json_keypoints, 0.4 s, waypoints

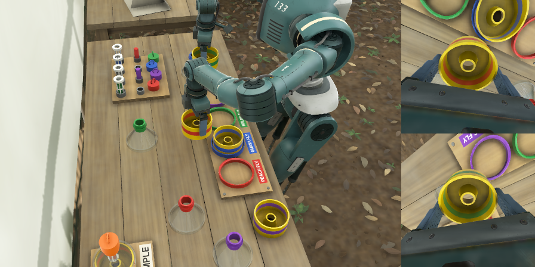R 306 -159 153, 1 -1 -100, 28 96 0, 99. L 388 155 121, 1 0 -100, -20 98 0, 99. Base. Camera 541 1125 1053, -12 -69 -71, -99 17 0
{"right": {"points": [304.4, -157.9, 272.6, 289.6, -215.6, 152.8, 322.5, -101.6, 152.5]}, "left": {"points": [387.5, 155.7, 240.6, 376.6, 213.9, 120.4, 399.9, 97.1, 120.8]}, "base": [0.0, 0.0, 0.000]}

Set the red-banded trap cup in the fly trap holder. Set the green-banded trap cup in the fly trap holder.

{"right": {"points": [291.1, -9.8, 234.9, 274.1, -64.3, 114.8, 311.4, 44.4, 115.1]}, "left": {"points": [313.0, 268.8, 240.5, 295.5, 323.5, 120.4, 330.3, 213.6, 120.6]}, "base": [-0.2, 0.1, 0.000]}
